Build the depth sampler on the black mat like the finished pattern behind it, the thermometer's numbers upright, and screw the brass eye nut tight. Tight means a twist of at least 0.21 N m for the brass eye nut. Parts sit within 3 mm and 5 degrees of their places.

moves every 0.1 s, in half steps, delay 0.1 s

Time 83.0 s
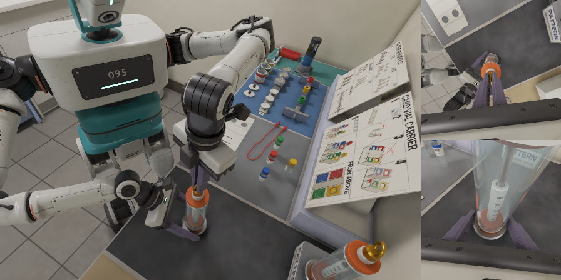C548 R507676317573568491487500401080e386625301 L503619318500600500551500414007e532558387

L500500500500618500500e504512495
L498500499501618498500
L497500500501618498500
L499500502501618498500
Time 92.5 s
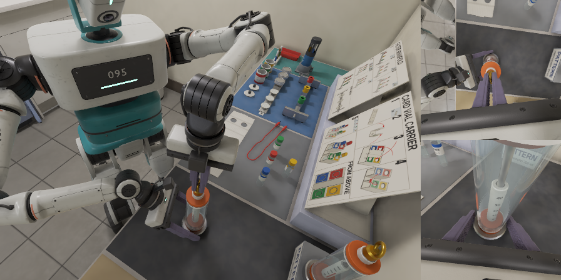C548 R507676317573568491487500401080e386625301 L502620318500600500597500476007e530554388

L502502501500578500500
L502502501500558500500
L502502501501550498500
L502502501501548498500e498502499
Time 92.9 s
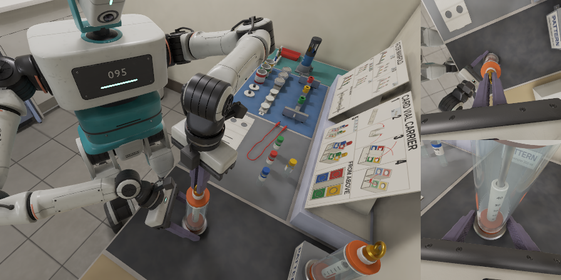C548 R507676317573568490487500401080e386625301 L502620318500600500572500431007e532558387

L503502500500548500500
L503502500500548500500
L503502500501548498500
L503502500501544498500
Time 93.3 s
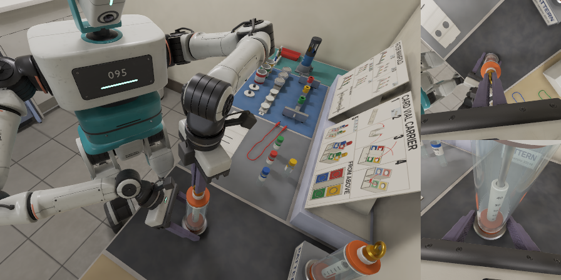C548 R507676317573568490486500401080e386625301 L502620318500600500540500408007e532559387

L503502500500530500500
hold
hold
hold
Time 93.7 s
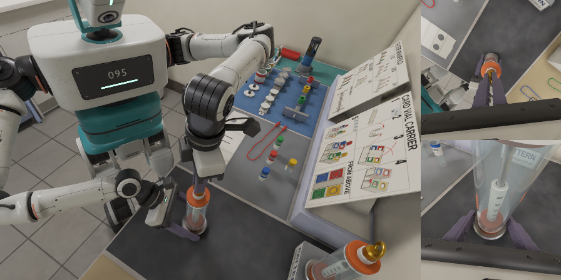C548 R507676317572568490486500401080e386626301 L503620318500600500526500403007e533560386

R500500500500496500530 L500502500500504497540
L500502500500504497540
L503502500500504500540
L503502500500504500540
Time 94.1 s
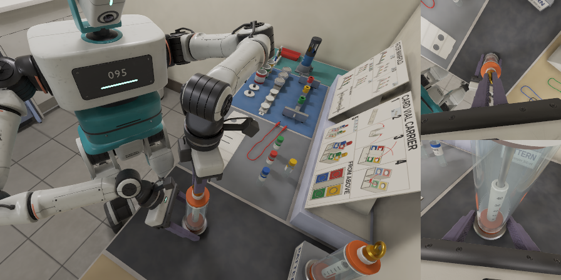C548 R507676317573568490486500401081e386626301 L502620318501600500525500403020e532560386

L498500499500502500519
L498498499
R496496502 L500492500
R487490502 L500478500
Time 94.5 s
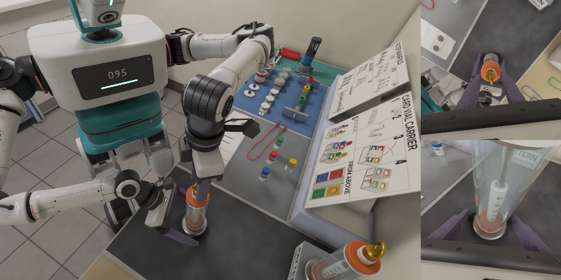C548 R507676317573568491487500401110e386625301 L503620318500600501524501403050e532560386

R476476503 L499460504498500499500
R462462504 L501446514497500500500
R449448507 L507446538492500501500
R444434507 L511460567485500503500
